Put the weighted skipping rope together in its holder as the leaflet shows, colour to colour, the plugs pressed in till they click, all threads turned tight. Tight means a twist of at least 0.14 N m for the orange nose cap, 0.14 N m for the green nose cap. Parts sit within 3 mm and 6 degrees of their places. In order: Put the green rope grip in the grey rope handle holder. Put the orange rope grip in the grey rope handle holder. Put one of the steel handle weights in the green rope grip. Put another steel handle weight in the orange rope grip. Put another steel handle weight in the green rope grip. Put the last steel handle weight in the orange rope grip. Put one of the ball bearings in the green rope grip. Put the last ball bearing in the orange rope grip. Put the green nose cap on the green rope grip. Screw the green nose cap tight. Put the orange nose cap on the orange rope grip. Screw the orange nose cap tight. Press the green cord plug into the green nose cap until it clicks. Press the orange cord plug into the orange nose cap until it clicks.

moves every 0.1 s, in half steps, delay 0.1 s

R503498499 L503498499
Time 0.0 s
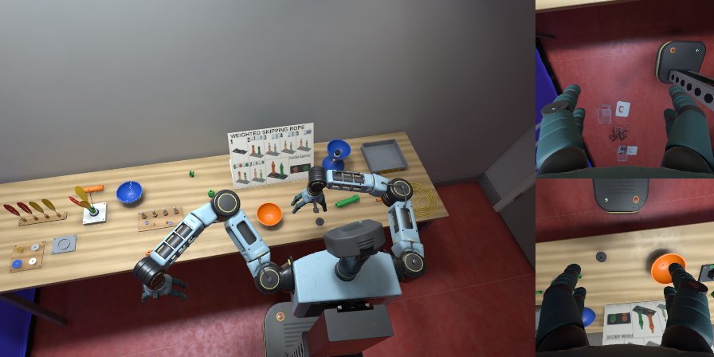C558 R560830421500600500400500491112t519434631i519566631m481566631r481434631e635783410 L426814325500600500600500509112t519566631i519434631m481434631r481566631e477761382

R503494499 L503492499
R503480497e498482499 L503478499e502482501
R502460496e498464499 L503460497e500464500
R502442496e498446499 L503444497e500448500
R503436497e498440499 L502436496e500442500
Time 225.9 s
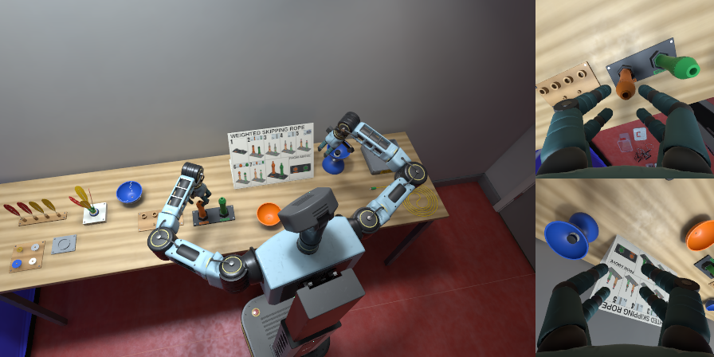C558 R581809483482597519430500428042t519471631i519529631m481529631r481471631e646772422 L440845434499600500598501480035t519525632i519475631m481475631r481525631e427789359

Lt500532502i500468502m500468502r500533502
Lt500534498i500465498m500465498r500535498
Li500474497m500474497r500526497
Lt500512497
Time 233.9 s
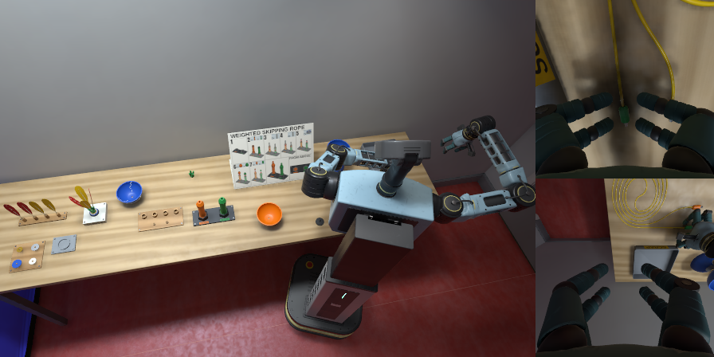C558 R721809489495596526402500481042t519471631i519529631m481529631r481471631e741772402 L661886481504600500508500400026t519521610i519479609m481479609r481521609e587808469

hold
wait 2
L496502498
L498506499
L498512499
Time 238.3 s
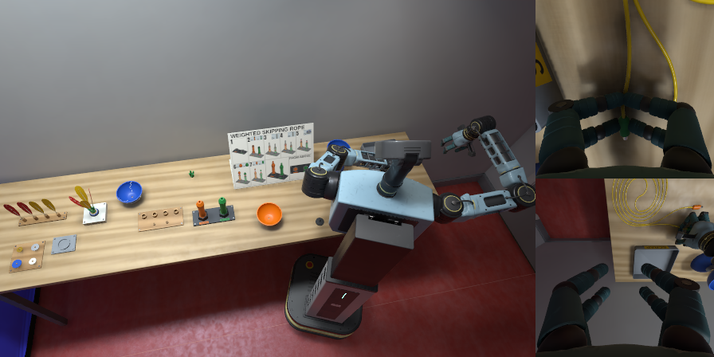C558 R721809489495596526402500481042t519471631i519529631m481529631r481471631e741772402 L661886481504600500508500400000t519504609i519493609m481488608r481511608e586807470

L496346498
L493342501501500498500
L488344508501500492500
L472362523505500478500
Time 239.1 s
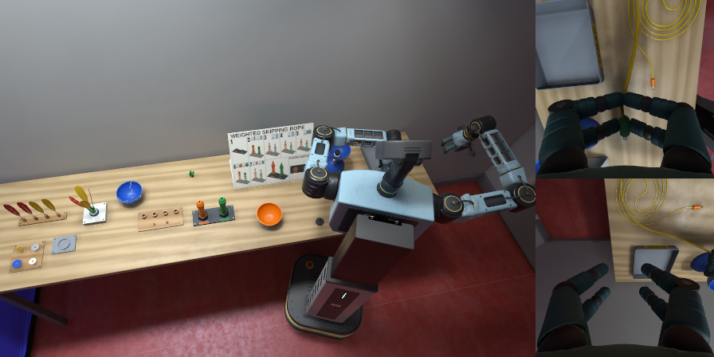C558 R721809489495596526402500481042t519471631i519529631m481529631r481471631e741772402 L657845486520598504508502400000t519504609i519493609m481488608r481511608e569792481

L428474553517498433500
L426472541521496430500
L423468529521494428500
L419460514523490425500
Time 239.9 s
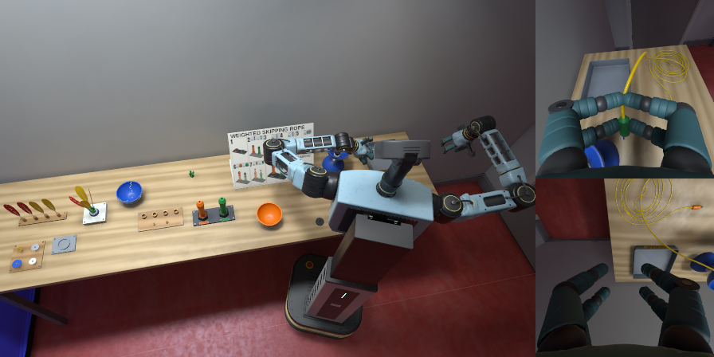C558 R721809489495596526402500481042t519471631i519529631m481529631r481471631e741772402 L634832497581553526523513403000t519504609i519493609m481488608r481511608e513801462

L382462488521494428500
L383470491520498437500
L391474493518500445500
L408480494516500455500
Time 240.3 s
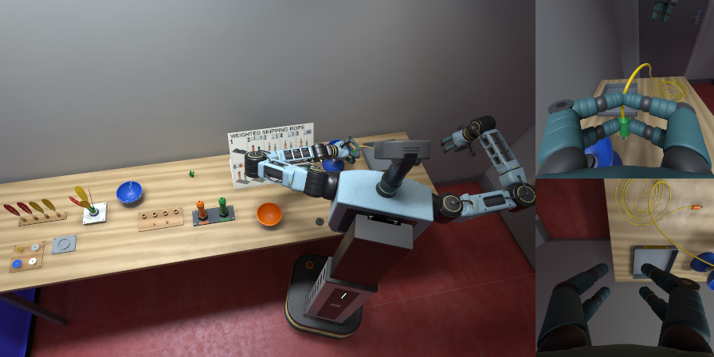C558 R721809489495596526402500481042t519471631i519529631m481529631r481471631e741772402 L619826497592522533530514406000t519504609i519493609m481488608r481511608e500797448

L429486496512500464500
L452492498
hold
L489500500502500495500
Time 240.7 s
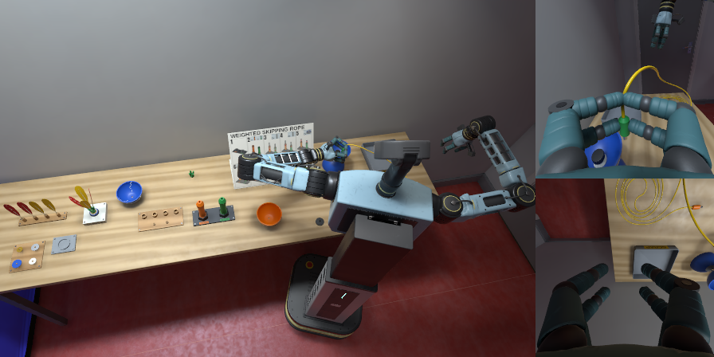C558 R721809489495597526402500481042t519471631i519529631m481529631r481471631e741772402 L607823496594500533533514407000t519504609i519493609m481488608r481511608e496791442

L496500498
hold
hold
hold
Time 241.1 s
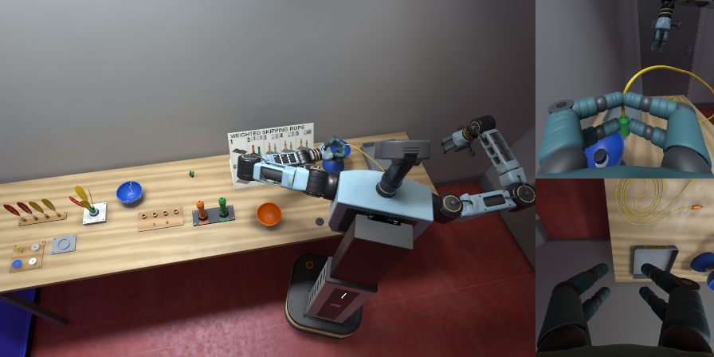C558 R721809489495597526402500481042t519471631i519529631m481529631r481471631e741772402 L606823496594497533533514407000t519504609i519493609m481488608r481511608e495791442

hold
hold
hold
hold
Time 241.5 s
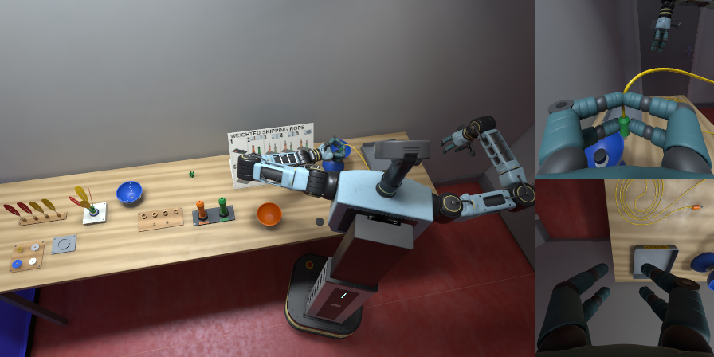C558 R721809489495597526402500481042t519471631i519529631m481529631r481471631e741772402 L606823496594497533533514407000t519504609i519493609m481488608r481511608e495791442

hold
hold
hold
hold
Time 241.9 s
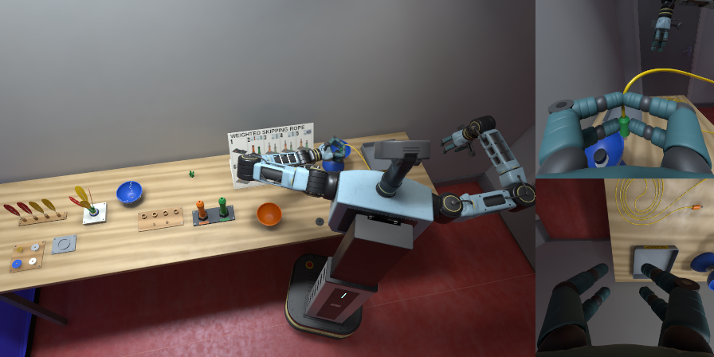C558 R721809489495597526402500481042t519471631i519529631m481529631r481471631e741772402 L606823496594497533533514407000t519504609i519493609m481488608r481511608e495791442

hold
hold
B500500502
B500500509
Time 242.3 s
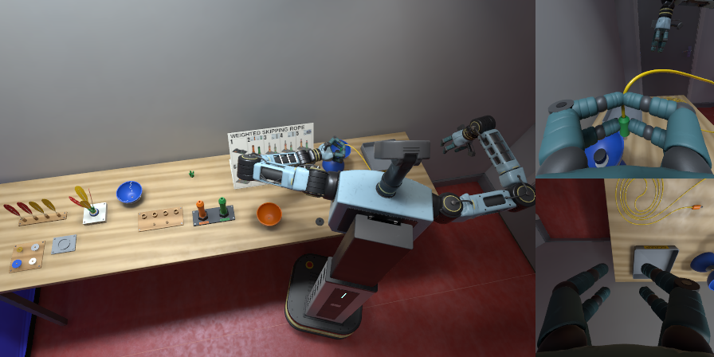C558 R721809489495597526402500481042t519471631i519529631m481529631r481471631e741772402 L606823496594497533533514407000t519504609i519493609m481488608r481511608e495791442

B500500521
B500500533
B500501544
B500501554
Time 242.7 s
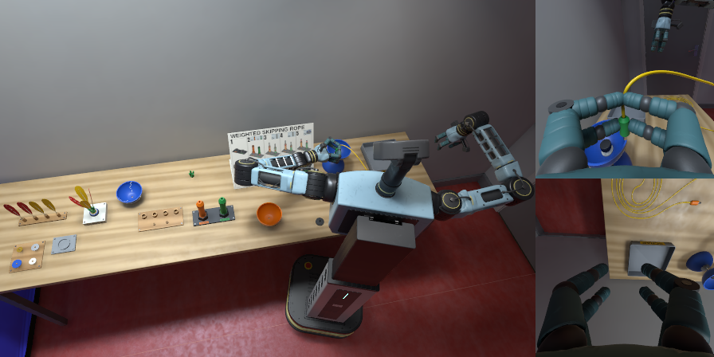C558 R714809496494596525403500474042t519471631i519529631m481529631r481471631e740772408 L599823496592498539539514409000t519504609i519493609m481488608r481511608e493791435

B500501564
B500501571
B500501576
B500501580
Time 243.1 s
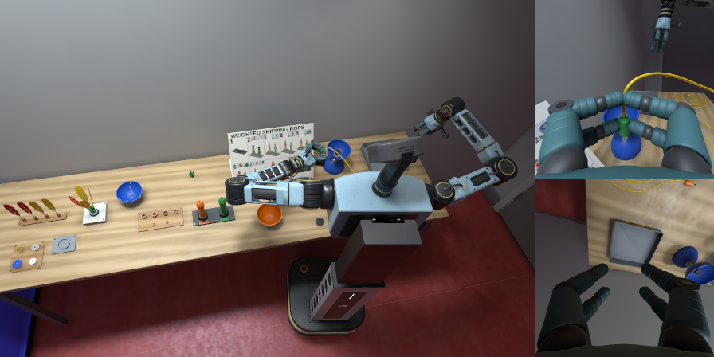C558 R691809513489597524410500457042t519471631i519529631m481529631r481471631e733772430 L578823491583498556555514418000t519504609i519493609m481488608r481511608e485791414

B500501583
B500501584
B500501582
B501501578
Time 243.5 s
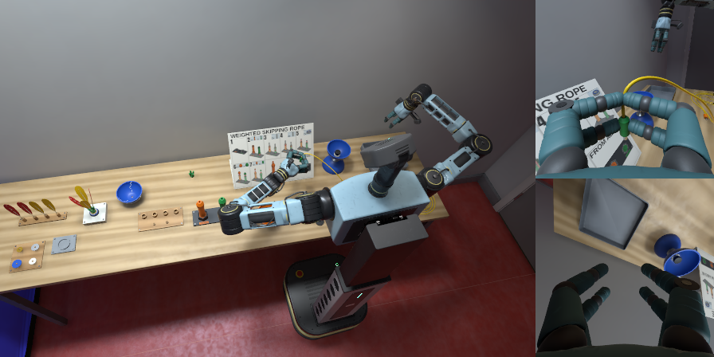C558 R659809529484597521422500437042t519471631i519529631m481529631r481471631e719772458 L554823481568497574573514433000t519504609i519493609m481488608r481511608e482791384

B501501573
B500500567
B500500559
B500501549
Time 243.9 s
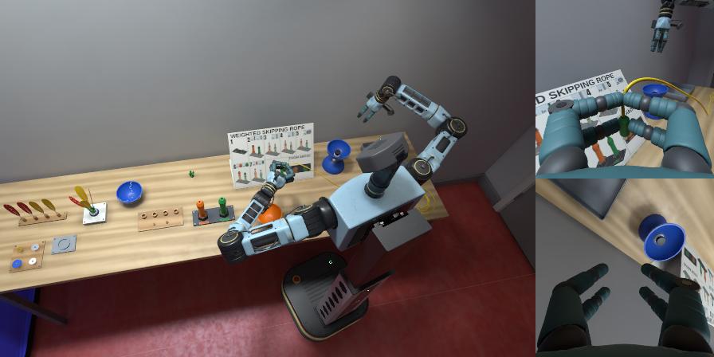C558 R626809536480597516438501421042t519471631i519529631m481529631r481471631e698772483 L534823466550497587586514451000t519504609i519493609m481488608r481511608e486791352

B500501538
B500501526
B500500515
hold
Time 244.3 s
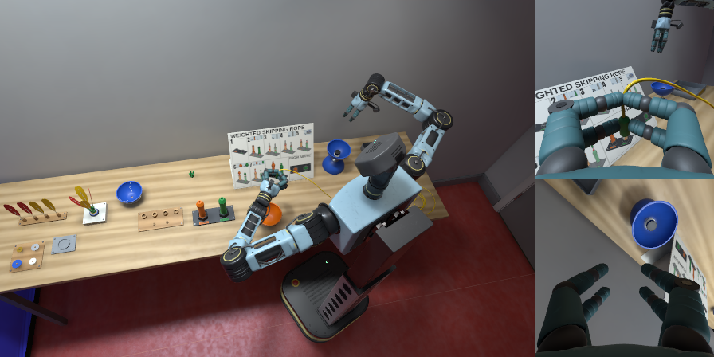C558 R613809537479597515445501416042t519471631i519529631m481529631r481471631e689772490 L527823459542497591590514459000t519504609i519493609m481488608r481511608e489791342

hold
hold
hold
hold
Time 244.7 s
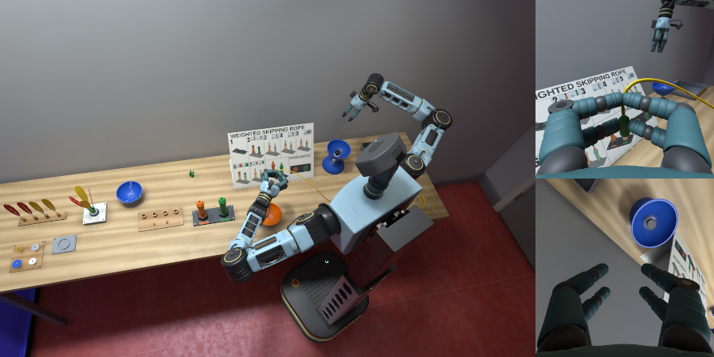C558 R613809537478596515445500416042t519471631i519529631m481529631r481471631e689772490 L528823459542497591590514459000t519504609i519493609m481488608r481511608e490791342

hold
hold
hold
L481504494499506497500
L458510485498512495500
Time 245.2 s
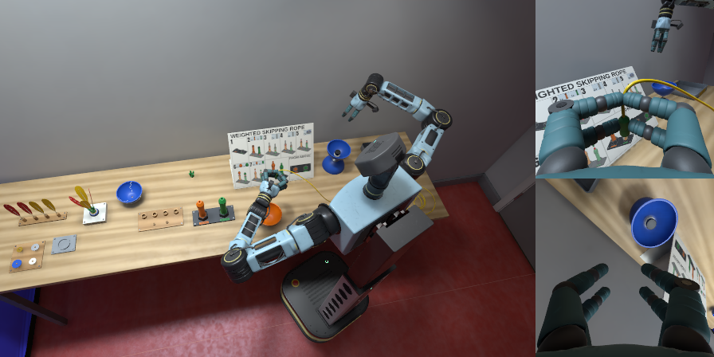C558 R613809537478597515445500416042t519471631i519529631m481529631r481471631e689772490 L528823459542497591590514459000t519504609i519493609m481488608r481511608e489791342

L427518478496520489500
L405524472493524486500
L383530473494524484500
L370532476496516480500
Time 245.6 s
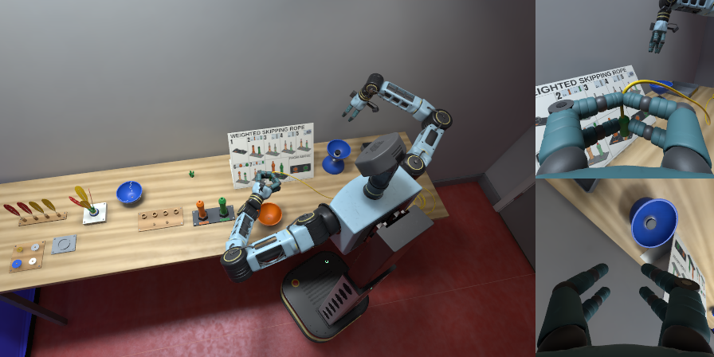C558 R613809537478596515445500416042t519471631i519529631m481529631r481471631e689772490 L519825457549496587587510452000t519504609i519493609m481488608r481511608e489790342

L361532487503500479500
L357528497509482480500
L356520494513472486500
L357512481510468492500
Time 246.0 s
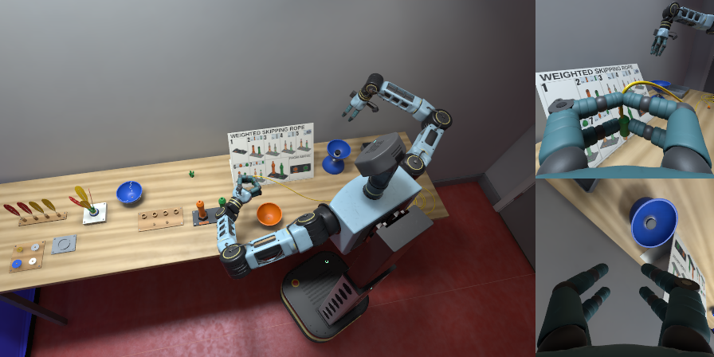C558 R613809537478596515445501416042t519471631i519529631m481529631r481471631e689772490 L499830455552492585585501448000t519504609i519493609m481488608r481511608e488793346

L363502458503476503500
L374498439494484513500
L394504432490492517500
L417518436490496517500
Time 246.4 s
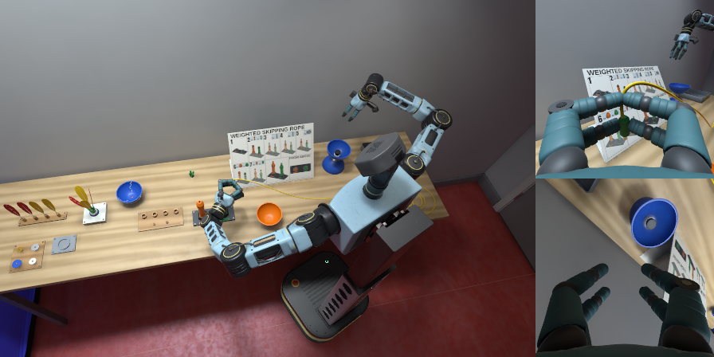C558 R613809537478596515445501416042t519471631i519529631m481529631r481471631e689772490 L475831449540490591591502459000t519504609i519493609m481488608r481511608e488793346

L445532456492500512500
L470540473
L488532488498500504500
hold
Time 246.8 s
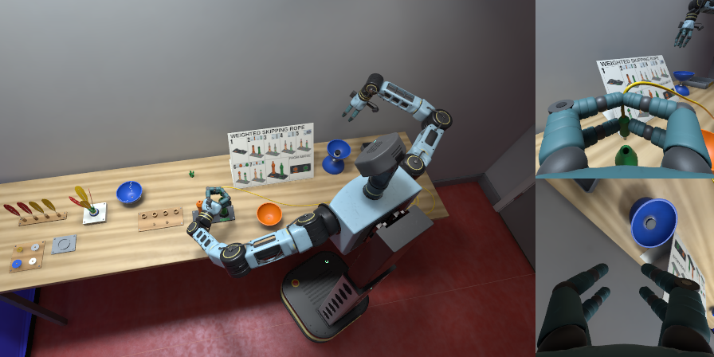C558 R613809537478596515445501416042t519471631i519529631m481529631r481471631e689772490 L466835443541496591591506460000t519504609i519493609m481488608r481511608e488794347

hold
hold
hold
hold
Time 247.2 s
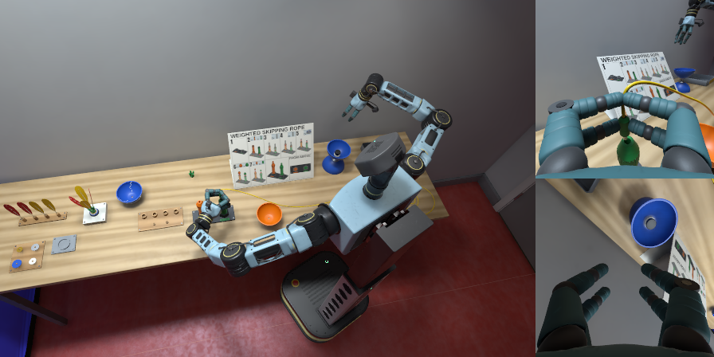C558 R613809537478597515445501416042t519471631i519529631m481529631r481471631e689772490 L466838442540496591591507460000t519504609i519493610m481488608r481511608e488795348

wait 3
L503498499
hold
L504498502
hold
hold
L503498499
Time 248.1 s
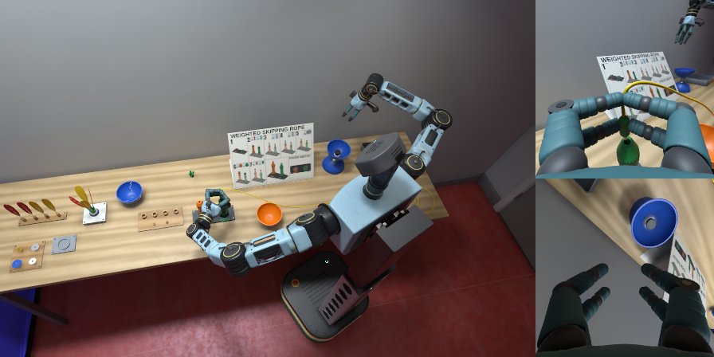C558 R613809537478597515445501416042t519471631i519529631m481529631r481471631e689772490 L466838442540496591591507460000t519504609i519493610m481488608r481511608e488795348

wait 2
L503500499
L506504501498500499500
L506508501
L506512501
L505514498
L503514499
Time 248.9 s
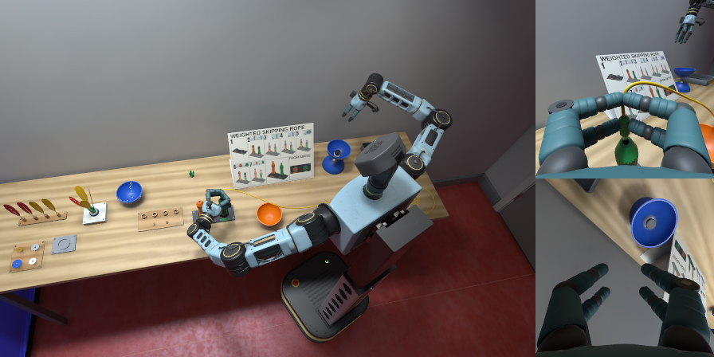C558 R613809537478597515445501416042t519471631i519529631m481529631r481471631e689772490 L467839443540497591591506460000t519504609i519493610m481488608r481511608e488795348

L503514499
L503512499
hold
hold
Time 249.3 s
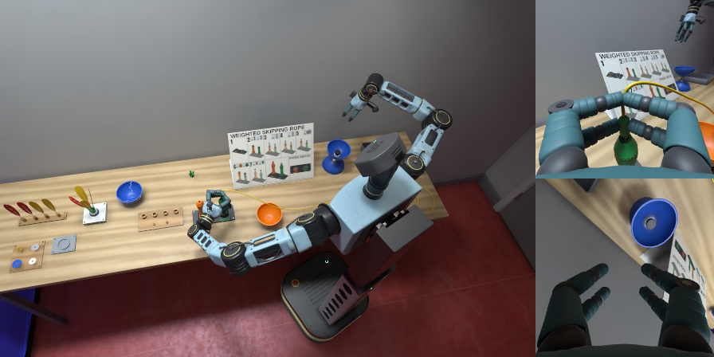C558 R613809537478596515445501416042t519471631i519529631m481529631r481471631e689772490 L467841443540497591591506460000t519504609i519493610m481488608r481511608e488797349

L501498498
hold
hold
hold
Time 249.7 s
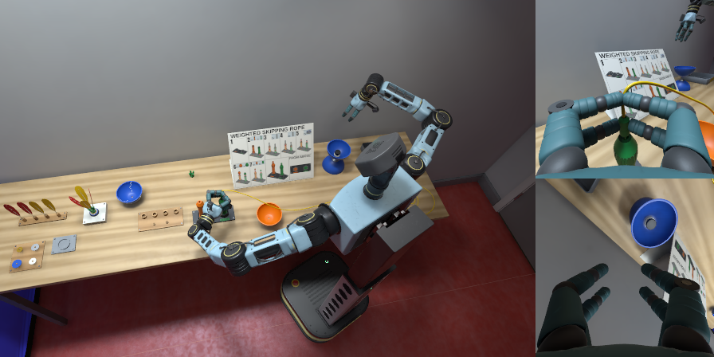C558 R613809537478597515445500416042t519471631i519529631m481529631r481471631e689772490 L467841443540497591591506460000t519504609i519493610m481488608r481511608e488797349

hold
hold
L503502499t500486487i500520479m500519483r500482483
L503506499t500482480i500525468m500524472r500477473
L503508499i500525467m500525471r500476472
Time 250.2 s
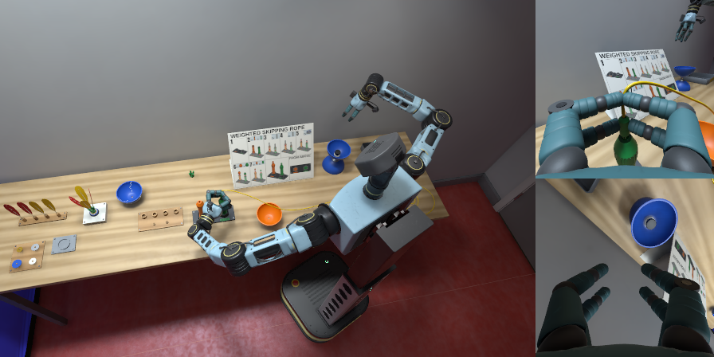C558 R613809537478596515445501416042t519471631i519529631m481529631r481471631e689772490 L467841443540497591591506460000t519504609i519493609m481488608r481511608e488797349

L501512498t500482479e497502512
L501514498i500525467
L501514498t500482480
L501516498
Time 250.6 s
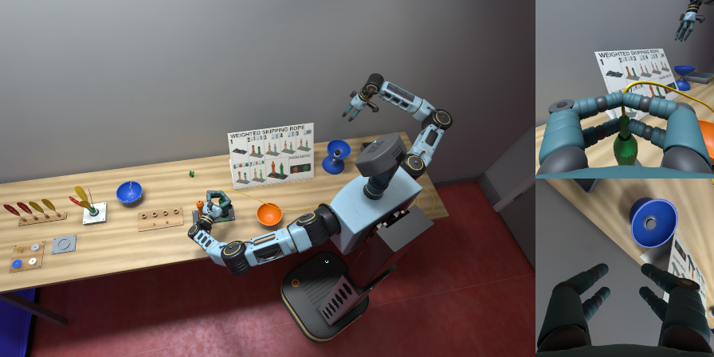C558 R613809537478596515445501416042t519471631i519529631m481529631r481471631e689772490 L467842443540497591591506460000t519504609i519493609m481489608r481511607e488797350

L501518498
hold
hold
hold
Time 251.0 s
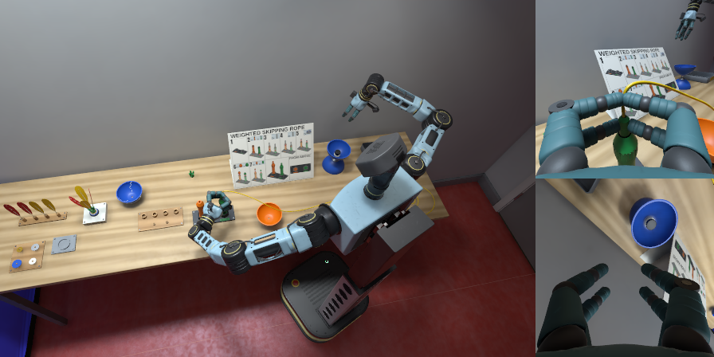C558 R613809537478596515445500416042t519471631i519529631m481529631r481471631e689772490 L467843443540497591591506460000t519504609i519493609m481489608r481510607e488797351

hold
L501502498i500525468
L501498498t500489487i500519478m500520480r500481481
Lt500502496i500504493m500506494r500495495
L501498498t500513500i500490499m500494500r500506501
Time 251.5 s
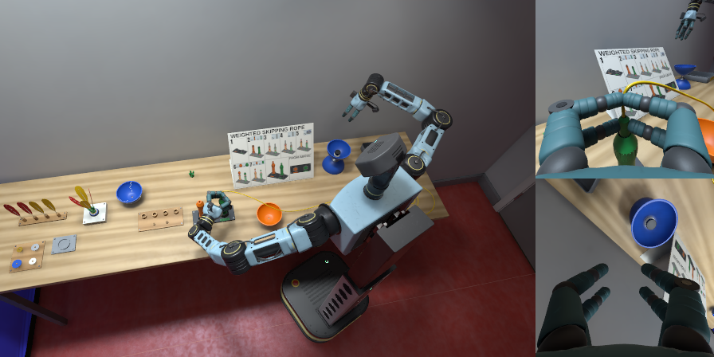C558 R613809537478597515445500416042t519471631i519529631m481529631r481471631e689772490 L467843443540497591591506460000t519505608i519494608m481488608r481511608e488797351

Lt500515501i500487500m500493501r500508501
Lt500514502i500486502m500493501r500508502
Lt500506501i500493501m500495501
Lt500501501i500498501m500498501r500502501
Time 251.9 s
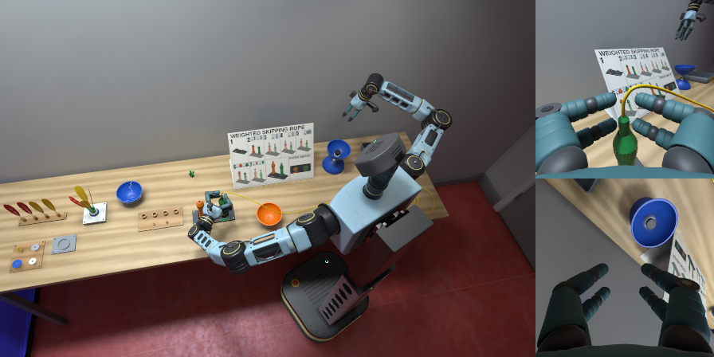C558 R613809537478597515445501416042t519471631i519529631m481529631r481471631e689772490 L467843443540497591591506460022t519520609i519482608m481482609r481518609e488797351

Lt500498500
Lm500501500r500499500
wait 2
Rt500498500i500502501m500502501r500498501
Rt500489502i500511503m500511503r500489503
Rt500476503i500524503m500524503r500476503
Rt500469500i500532500m500532500r500468500
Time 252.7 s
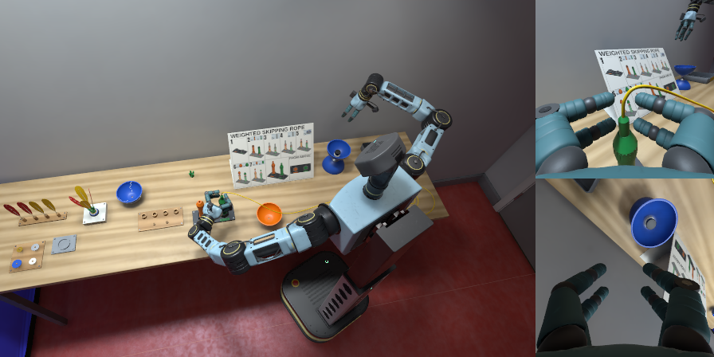C558 R613809537478597515445501416053t519465633i519534633m481534633r481466632e689772490 L467843443540497591591506460021t519519609i519481609m481481609r481519609e488797351

Rt500473498i500528498m500528498r500472498
Ri500518497m500518497
hold
hold
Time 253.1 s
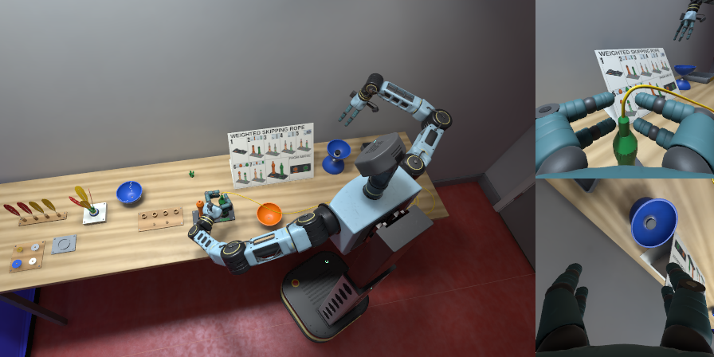C558 R613809537478597515445501416112t519435632i519564632m481564632r481436632e689772490 L467843443540497591591506460021t519519609i519481609m481481609r481519609e488797351

hold
L492496474
L477494450500498500500
L453490430498492499500
L428484432499482497500
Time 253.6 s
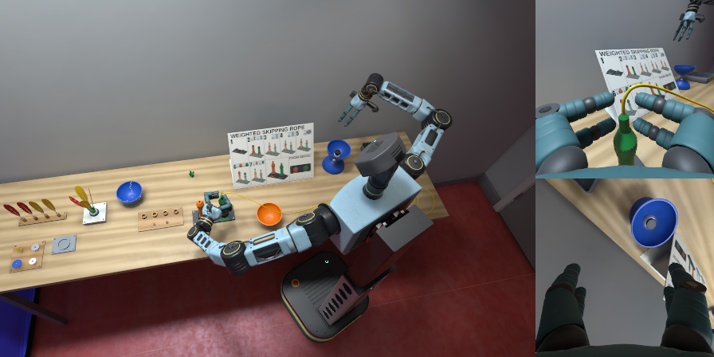C558 R613809537478597515445500416112t519434631i519566631m481566631r481434631e689772490 L466843440540497592592506460021t519519609i519481609m481481609r481519609e488796350

L409474478496466494500
L394466535495452491500
L386460582492438488500
L381456602490430482500
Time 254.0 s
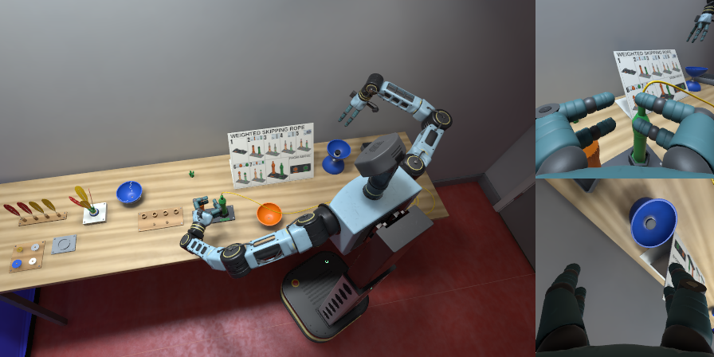C558 R613809536478596515445501416112t519434631i519566631m481566631r481434631e689772490 L453840435527498596596503473021t519519609i519481609m481481609r481518609e488794347

L377452607486424474500
L375448601482418463500
L384448592476414452500
L399450582471414438500
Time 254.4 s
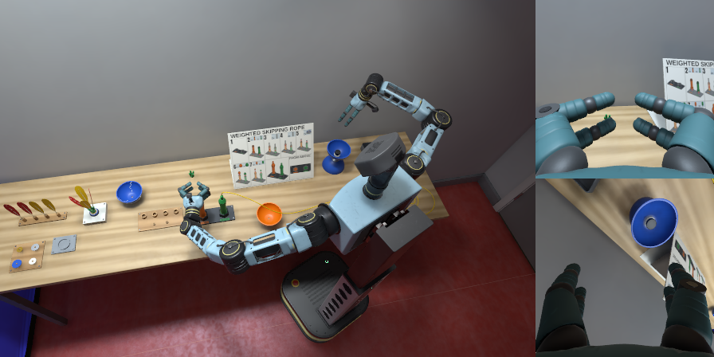C558 R613809537478597515445501416112t519434631i519566631m481566631r481434631e689772490 L431832453486505599598489515021t519519609i519481609m481481609r481518609e487793351

L435458567465420427500
L472462553460426418500e477428547
L517460541457440415500e479422546
L562454533457454415500
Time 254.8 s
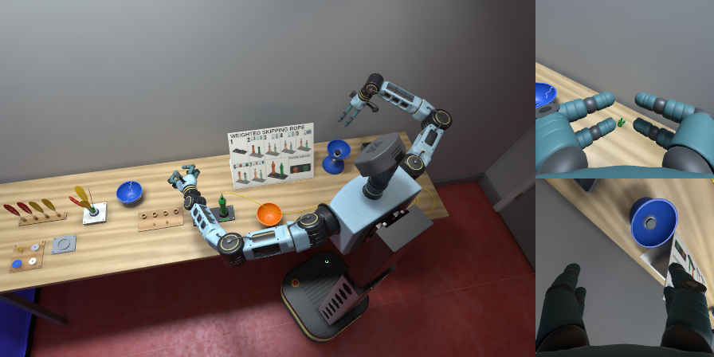C558 R613809537478597515445501416112t519434631i519566631m481566631r481434631e689772490 L419827463457528586579465551021t519518609i519481609m481481609r481518609e485788355

L605440530460474418500
L632430523464490424500
L643434495456498432500
L643450460444502439500
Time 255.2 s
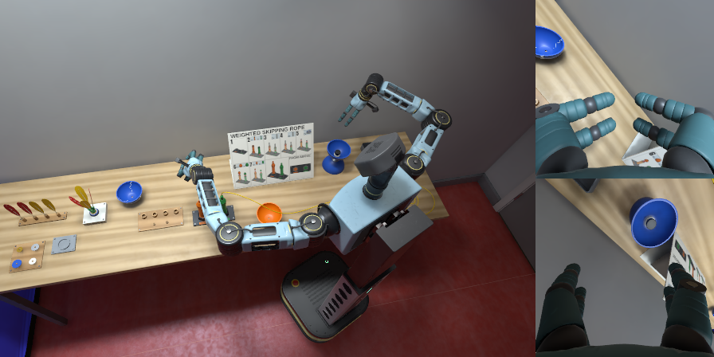C558 R613809537478597515445501416112t519434631i519566631m481566631r481434631e689772490 L433819467463566566545450574021t519518609i519481609m481481609r481518609e483777361

L631470434435506449500
L615482425437506456500
L592488432443506465500
L571492444455504473500
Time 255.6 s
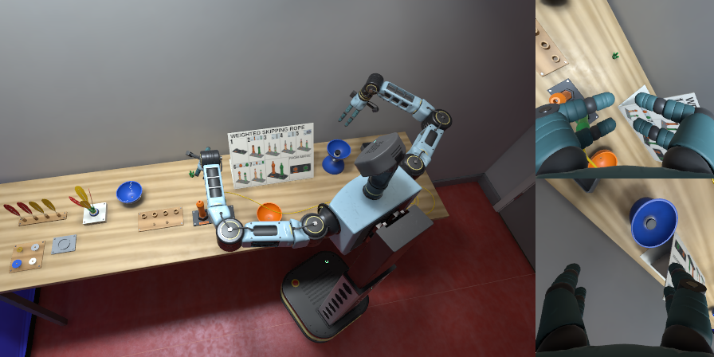C558 R613809537478597515445501416112t519434631i519566631m481566631r481434631e689772490 L451815460483587546535462586021t519518609i519481609m481481609r481518609e483774361

L545494463469504481500
L525496478483502490500
hold
L504500495
